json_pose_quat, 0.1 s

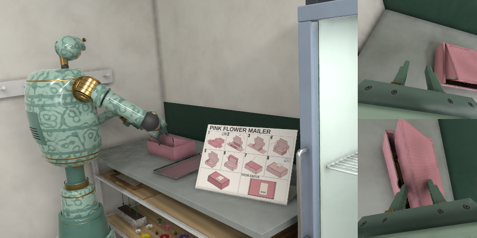R 528 -97 116, 61 34 -72, 77 -3 64, 47. L 522 152 147, 70 -2 -71, -3 -100 0, 38. Base. Camera -662 -1779 635, 60 77 -20, 77 -63 -9
{"right": {"position": [0.528, -0.097, 0.116], "rotation": [0.118, 0.622, 0.687, 0.355], "gripper": 0.047}, "left": {"position": [0.522, 0.152, 0.147], "rotation": [0.006, 0.925, -0.011, 0.381], "gripper": 0.038}, "base": [0.000, 0.000, 0.000]}

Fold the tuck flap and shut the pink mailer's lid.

{"right": {"position": [0.528, -0.096, 0.119], "rotation": [0.071, 0.642, 0.697, 0.311], "gripper": 0.079}}
